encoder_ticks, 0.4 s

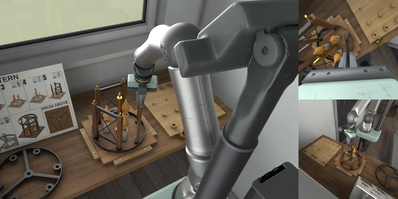R joints -31 20 -40 119 16 42 11, 479 -34 975, 7 -5 -100, -49 -87 0, 8. Torso joints 520. Camera -203 416 1719, 60 -44 -67, -51 -85 10
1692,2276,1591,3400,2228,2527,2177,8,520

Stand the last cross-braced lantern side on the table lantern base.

1699,2284,1597,3403,2236,2518,2169,0,520
